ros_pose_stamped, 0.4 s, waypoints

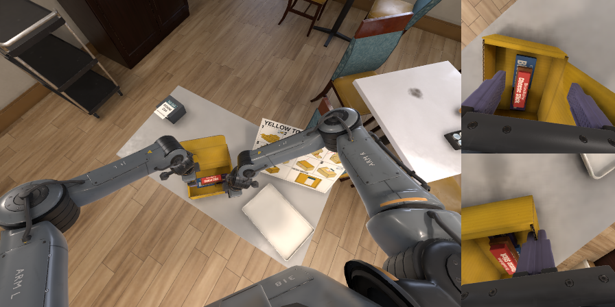R 344 -55 868, 4 25 -97, -99 15 0, 3. L 460 72 940, 8 -1 -100, 99 -13 8, 93. Base. Head -20 69. Camera 212 -20 1704, 34 -13 -93, -35 -94 0
right_pose: {position: {x: 0.3439, y: -0.0554, z: 0.8676}, orientation: {x: -0.645, y: 0.754, z: 0.083, w: 0.096}}
right_gripper: {position: 0.0027}
left_pose: {position: {x: 0.4599, y: 0.0717, z: 0.9397}, orientation: {x: 0.752, y: 0.658, z: 0.028, w: 0.031}}
left_gripper: {position: 0.0934}
base: {forward: 0.0000, left: 0.0000, turn_left: 0.000}
head: {pan: -0.356, tilt: 1.201}

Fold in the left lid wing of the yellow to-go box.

right_pose: {position: {x: 0.3426, y: -0.0545, z: 0.8658}, orientation: {x: -0.656, y: 0.744, z: 0.085, w: 0.096}}
right_gripper: {position: 0.0002}
left_pose: {position: {x: 0.4541, y: 0.0760, z: 0.9465}, orientation: {x: 0.753, y: 0.657, z: 0.028, w: 0.032}}
left_gripper: {position: 0.0940}
base: {forward: -0.0001, left: 0.0003, turn_left: -0.001}
head: {pan: -0.356, tilt: 1.190}
